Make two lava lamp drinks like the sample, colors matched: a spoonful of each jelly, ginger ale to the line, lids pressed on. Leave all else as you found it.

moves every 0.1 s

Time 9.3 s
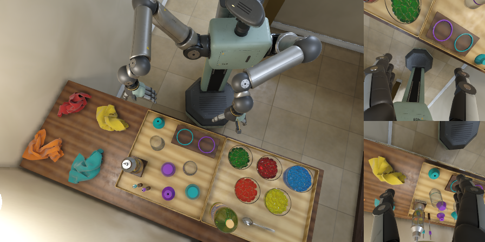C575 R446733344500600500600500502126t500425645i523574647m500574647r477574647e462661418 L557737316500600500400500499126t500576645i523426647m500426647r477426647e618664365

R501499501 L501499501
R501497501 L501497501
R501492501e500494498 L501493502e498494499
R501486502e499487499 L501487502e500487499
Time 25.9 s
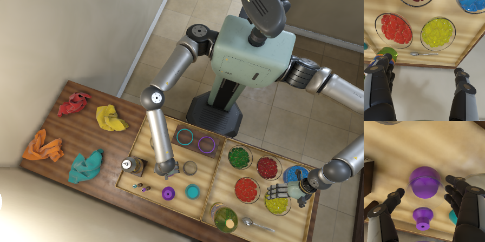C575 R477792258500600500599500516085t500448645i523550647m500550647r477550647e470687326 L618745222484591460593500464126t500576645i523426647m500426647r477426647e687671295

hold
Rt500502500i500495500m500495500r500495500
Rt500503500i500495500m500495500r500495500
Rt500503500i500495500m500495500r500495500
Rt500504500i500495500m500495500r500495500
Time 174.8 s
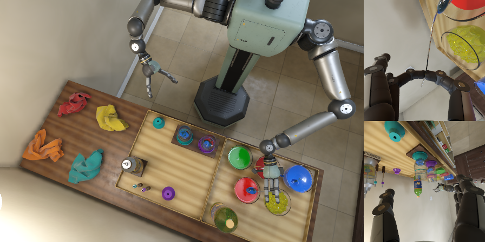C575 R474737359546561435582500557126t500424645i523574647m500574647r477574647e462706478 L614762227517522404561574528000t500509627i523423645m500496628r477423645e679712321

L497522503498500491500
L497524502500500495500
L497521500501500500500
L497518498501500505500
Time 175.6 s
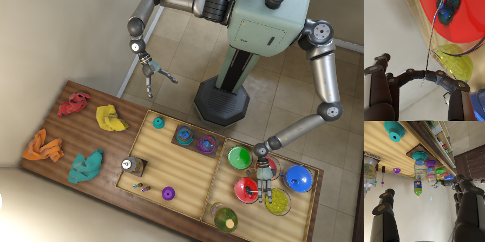C575 R474737359546561435582500557126t500424645i523574647m500574647r477574647e462706478 L610776224515525404553580529000t500509627i523423645m500496628r477423645e670719321

L496507497501501509500
L496507496501501508500
L497506497500500508500
L497504498500500509500
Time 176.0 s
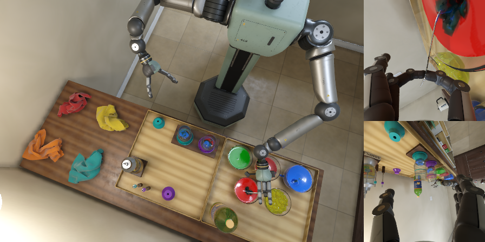C575 R474737359546561435582500557126t500424645i523574647m500574647r477574647e462706478 L609779223511527404543586529000t500509627i523423645m500496629r477423645e670722322

L497504499501501509500e499504501
L498503499501501509500
L498502500501501509500
L500502501501500510500
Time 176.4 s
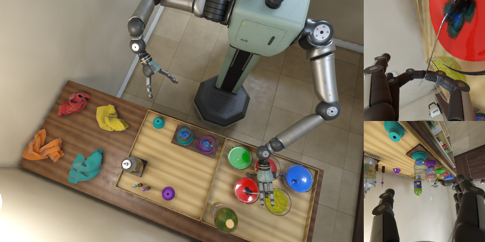C575 R474737359546561435582500557126t500424645i523574647m500574647r477574647e462705478 L609780222507530405531590531000t500509627i523423645m500496629r477423645e672724323

L501500501501500510500
L503499501500500511500
L505498501500500512500
L507497501500501513500
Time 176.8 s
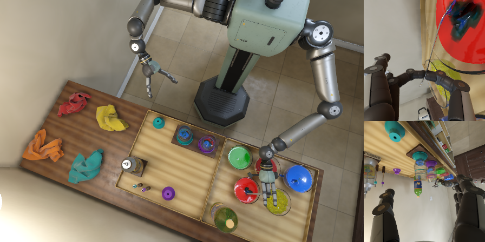C575 R474737359546561435582500557126t500424645i523574647m500574647r477574647e462705479 L610780222503532405518593532000t500509627i523423645m500496629r477423645e676725325

L509495502498501515500
L512494502496501517500
L512491502493502519500e515501507
L512488502491502520500e512501506
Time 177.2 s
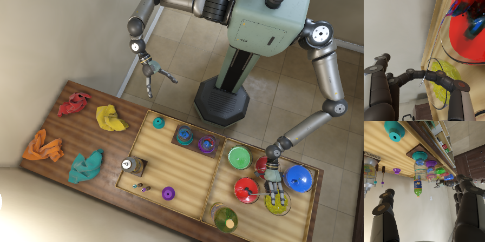C575 R474737359546561435582500557126t500424645i523574647m500574647r477574647e462706479 L614777222492525404492596526000t500509627i523423645m500496629r477423645e683726328

L510485503488502521500
L509483503485502521500
L508485503487501517500
L505489502490500511500
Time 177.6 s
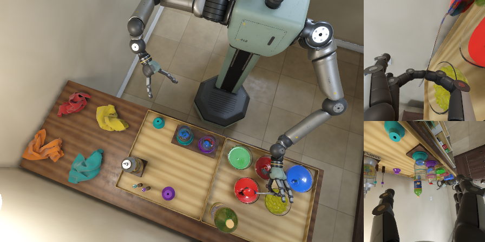C575 R474737359546561435582500557126t500424645i523574647m500574647r477574647e462705478 L618770223486505401466594510000t500509627i523423645m500496629r477423645e685729331

L502494501495500506500
L501498501
hold
L501499501
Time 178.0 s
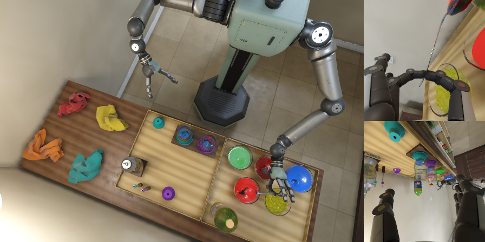C575 R474737359546561435582500557126t500424645i523574647m500574647r477574647e462705478 L618769223485502401463593507000t500509627i523423645m500496629r477423645e685731331

hold
hold
L492496507500502500500
L482492515500506500500
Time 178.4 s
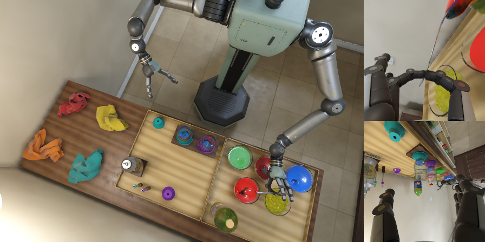C575 R474737359546561435582500557126t500424645i523574647m500574647r477574647e462705478 L615768224483502401464593508000t500509627i523423645m500496629r477423645e685731331

L469487525500511500500e507492499
L458483533500514500500e507489498
L453481537500516500500e506490498
L451481538501517500500e504491498
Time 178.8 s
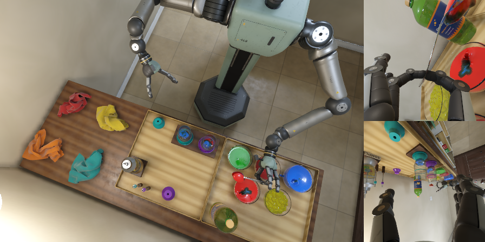C575 R474737359546561435582500557126t500424645i523574647m500574647r477574647e462706478 L597761239463502407467593516000t500509627i523423645m500496629r477423645e688727331

L452481537501516500500e502491497
L451480537500517500500e498492495
L451481537500517499500e497491494
L452481537500517499500
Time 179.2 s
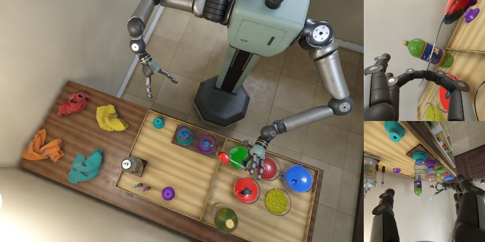C575 R474737359546561435582500557126t500424645i523574647m500574647r477574647e462706478 L575753256441504419473594523000t500509627i523423645m500496629r477423645e688723329

L454479535499516498500
L459476531496514494500
L471469523487510485500e494481490
L482463515476507477500e495475489
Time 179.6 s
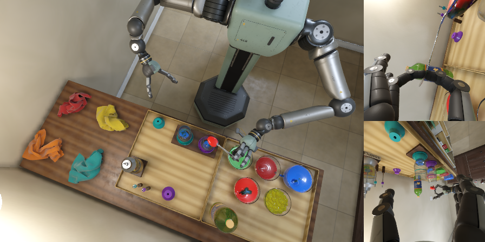C575 R474737359546561435582500557126t500424645i523574647m500574647r477574647e462706478 L559742268429504430493599513000t500509627i523423645m500496629r477423645e685718326

L487460512469504472500e494473489
L486460515466502468500e492472489
L481466519465502467500e487475489
L476474524465503467500e480479488
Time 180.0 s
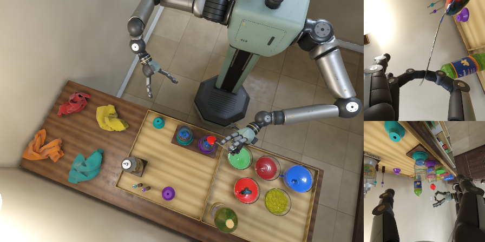C575 R474737359546561435582500557126t500424645i523574647m500574647r477574647e462706478 L551727275427501432537585462000t500509627i523423645m500496629r477423645e681707321

L471483529466504467500e473482487
L468490531467504467500e469483488
L467496532468503467500e462482488
L468502532469502467500e457481489
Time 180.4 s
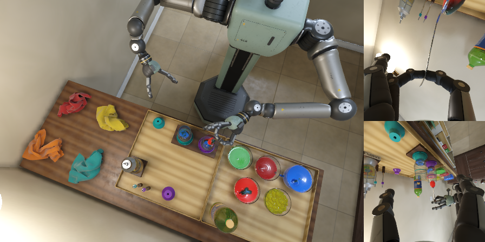C575 R474737359546561435582500557126t500424645i523574647m500574647r477574647e462706478 L539723287425503434561538431000t500509627i523423645m500496629r477423645e668699316

L469507531470500468500e450483491
L472511528472500470500e449483494
L479512522478500476500
L487514515485500484500
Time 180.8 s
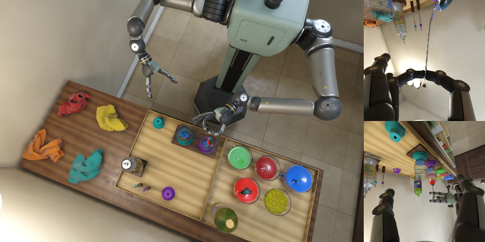C575 R473737359546561435582500557126t500424645i523574647m500574647r477574647e462705478 L526729300427507432565477427000t500509627i523423645m500496629r477423645e647691314

L496534509493500492500e474516502
L502539505497500498500e486539503
L510470508494502506500
L515406511491503511500
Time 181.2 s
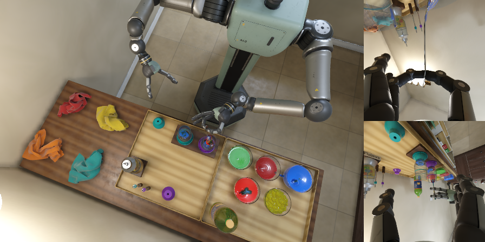C575 R474737359546561435582500557126t500424645i523574647m500574647r477574647e462706478 L527725302425500433564472429000t500509627i523423645m500496629r477423645e642697315

L505474504498501503500e506490498
L494572496506498493500e483535502
L498520498501499498500e493510500
L508427506494502507500e516464498
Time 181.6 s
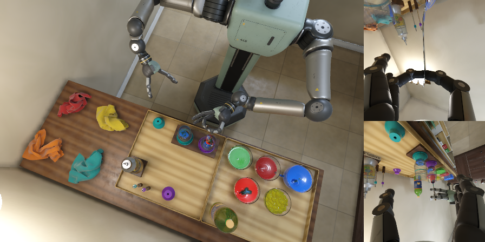C575 R473737359546561435582500557126t500424645i523574647m500574647r477574647e462705478 L527731302426502433564471429000t500509627i523423645m500496629r477423645e642697315

L504479504499501502500e505489498
L497572497506498493500e485537502
L500520500501500499500e494512500
L508429506494502507500e515466499
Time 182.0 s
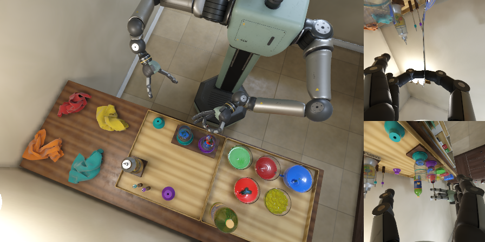C575 R473737359546561435582500557126t500424645i523574647m500574647r477574647e462706478 L527725302425499434564472428000t500509627i523423645m500496629r477423645e642697315

L503480503499500501500e505491499
L496572497506497493500e485537504
L500519500501500499500e494510500
L508427507494503507500e517463498
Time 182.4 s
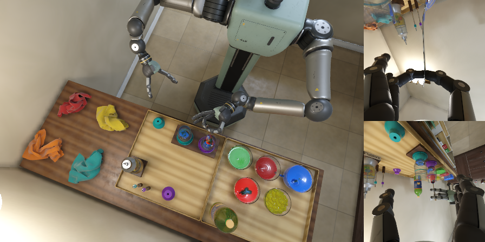C575 R473737359546561435582500557126t500424645i523574647m500574647r477574647e462706478 L527724302425499433564472429000t500509627i523423645m500496629r477423645e642697315

L504480503499501501500e506490498
Re499500499 L495580495507497492500e483541503
L492562493506497492500
L495486495
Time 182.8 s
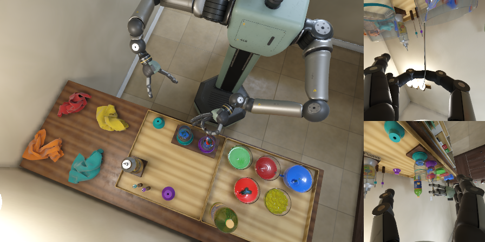C575 R473737359546561435582500557126t500424645i523574647m500574647r477574647e462706479 L525736300427507432564471429000t500509627i523423645m500496629r477423645e641701315

L500463499
L504485503
L503497503
hold
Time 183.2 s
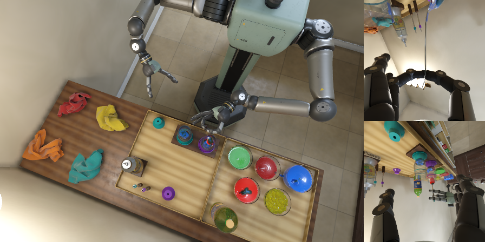C575 R474737360546561435582500557126t500424645i523574647m500574647r477574647e462706478 L525729301427507432564471429000t500509627i523423645m500496629r477423645e646697315

hold
hold
L503528502499500498500
L505540504497500498500e483525503
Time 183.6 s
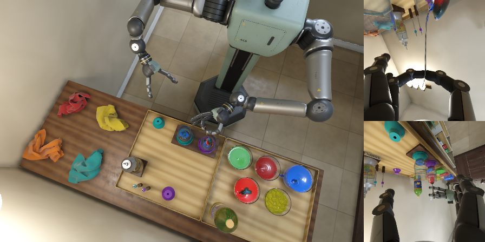C575 R474737359546561435582500557126t500424645i523574647m500574647r477574647e462706478 L526737301427508432563469429000t500509627i523423645m500496629r477423645e644698315

L510471508492502505500e501496501
L514407511490504510500e521463496
L505476504498501502500e507491499
L495570495505497493500e484535504
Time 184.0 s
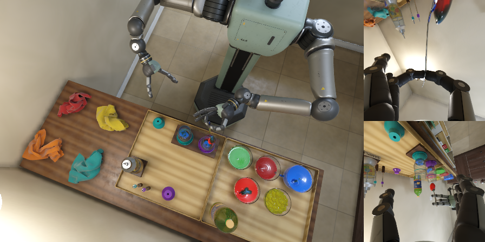C575 R474737360546561435582500557126t500424645i523574647m500574647r477574647e462705478 L528728303426502433563468429000t500509627i523423645m500496629r477423645e646695314

L498520498501499499500e492510502
L507427507494503508500e515465497
L504479504499501501500e506490498
L496572497506497493500e484536504
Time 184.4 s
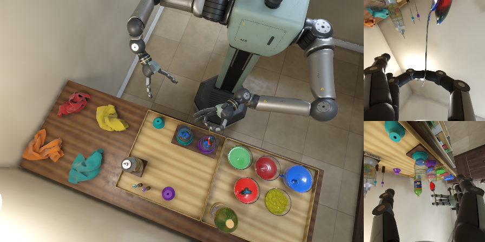C575 R474737360546561435582500557126t500424645i523574647m500574647r477574647e462705478 L528728302426502433563468429000t500509627i523423645m500496629r477423645e646695314

L500520500501500499500e494510501
L508426507494503507500e518464497
L504477503498501501500e507488499
L495578496506497492500e482538504
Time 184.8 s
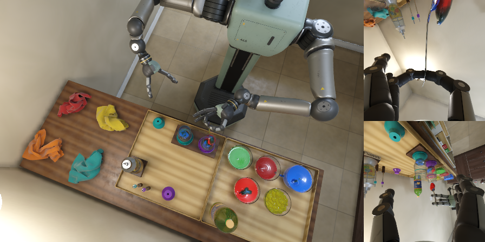C575 R474737360546561435582500557126t500424645i523574647m500574647r477574647e462705478 L528728302426501433563468429000t500509627i523423645m500496629r477423645e646695314

L492558493507497492500e490530502
L495485496e512495498
L500465500
L504484503500500500500
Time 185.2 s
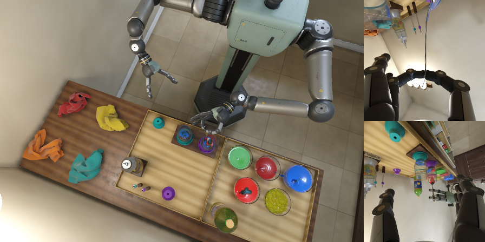C575 R474737359546561435582500557126t500424645i523574647m500574647r477574647e462706478 L525730300427508432563468429000t500509627i523423645m500496629r477423645e646699315

Lt500481487m500530471
hold
L500500500
hold
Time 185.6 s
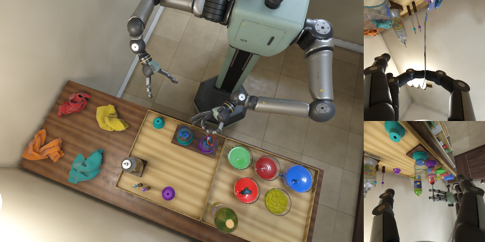C575 R474737359546561435582500557126t500424645i523574647m500574647r477574647e462706478 L525729300427508432563468429000t500509627i523423645m500496629r477423645e646699315

hold
L503527502
L505540504499500501500
L510473508494502506500e498487500
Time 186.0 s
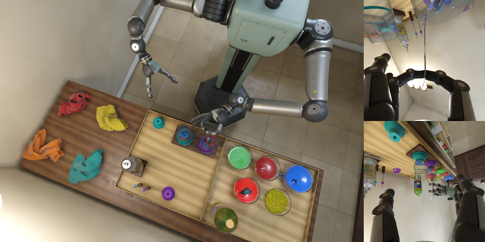C575 R474737359546561435582500557126t500424645i523574647m500574647r477574647e462706478 L526738301427506432563468429000t500508627i523423645m500496629r477423645e642703316

L513406510491504510500e520455496
L505475504498501502500e506487499
L494577495507497492500e482537503
L491561492507497492500
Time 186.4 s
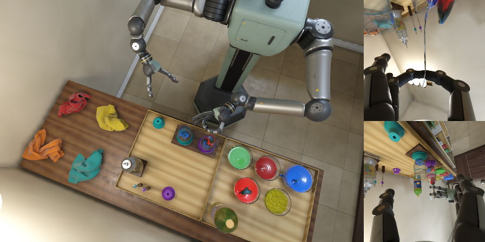C575 R474737360545561435582500557126t500424645i523574647m500574647r477574647e462706479 L526739302427507432563468429000t500508627i523423645m500496629r477423645e643700315

L495487495
L500464500
L504483503
hold
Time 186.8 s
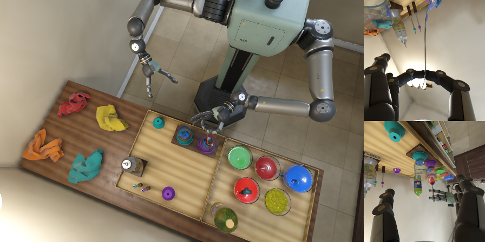C575 R474737359546561435582500557126t500424645i523574647m500574647r477574647e462706478 L526729301427508432563468429000t500509627i523423645m500496629r477423645e647699315

hold
hold
hold
L501500501
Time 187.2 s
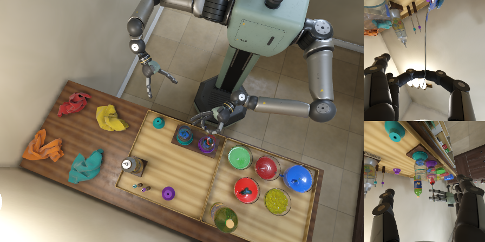C575 R473737359546561435582500557126t500424645i523574647m500574647r477574647e462705478 L525729300427508432563468429000t500509627i523423645m500496629r477423645e647699315

L502500502
hold
hold
hold
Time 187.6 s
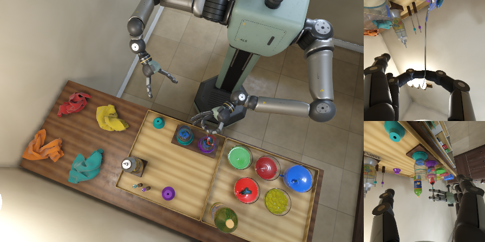C575 R474737359546561435582500557126t500424645i523574647m500574647r477574647e462706478 L525730300427508432563468429000t500509627i523423645m500496629r477423645e647699315

hold
hold
hold
hold
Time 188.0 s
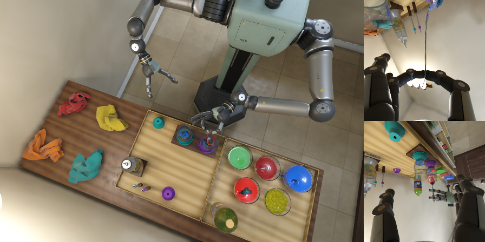C575 R474737359546561435582500557126t500424645i523574647m500574647r477574647e462706478 L525730300427508432563468429000t500509627i523423645m500496629r477423645e647699315

hold
hold
hold
L502528501
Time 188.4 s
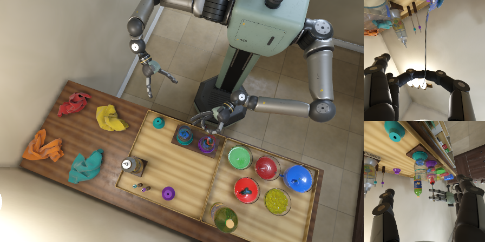C575 R474737359546561435582500557126t500424645i523574647m500574647r477574647e462706478 L525730300427508432563468429000t500509627i523423645m500496629r477423645e647699315

L504542503498500501500e482526504
L509481508494502506500e501505501
L514405511491504510500e524464496
L508452506496502505500e511481497
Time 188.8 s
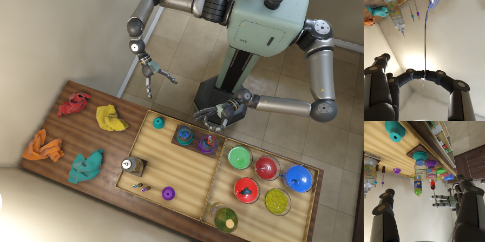C575 R473737359546561435582500557126t500424645i523574647m500574647r477574647e462706478 L529715303425495434563468430000t500509627i523423645m500496629r477423645e648697315

L496567496505497494500e482533504
L495550496504498496500e487524503
L505442505495502506500e512474498
L506452505496502504500e511479496
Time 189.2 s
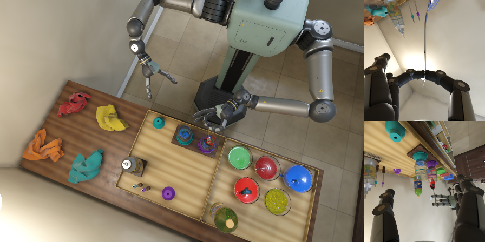C575 R473738359546561435582499557126t500424645i523574647m500574647r477574647e462706478 L528716302425494434564468430000t500509627i523423645m500496629r477423645e647698315

L498562498505498493500e486530503
L498548498504498496500e488524503
L507443506495502506500e512474498
L506454505496502504500e510477497
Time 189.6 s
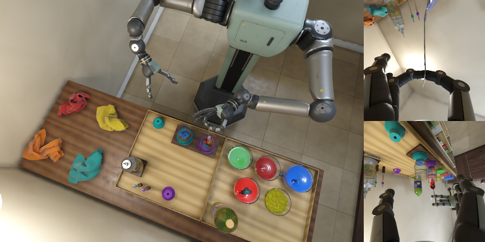C575 R473738359546561435582500557126t500424645i523574647m500574647r477574647e462706478 L528716303425494434564468430000t500509627i523423645m500496629r477423645e647698315

L496565497506498493500e488530504
L491578492508496491500
L494506495
L499466499
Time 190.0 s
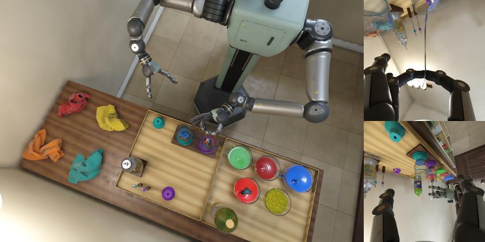C575 R473737359546561435582500557126t500424645i523574647m500574647r477574647e462705478 L525732300427506432564468430000t500509627i523423645m500496629r477423645e644704316

L503479502
hold
hold
hold
